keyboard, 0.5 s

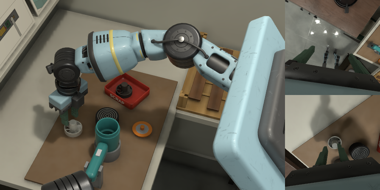R -144 1073 908, -1 100 -1, 59 1 81, 32. L -70 854 384, 0 100 0, 4 0 100, 110. Base. Camera 1151, 5 73 68, 100 -7 0

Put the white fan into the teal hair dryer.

R> d7 f28 w4
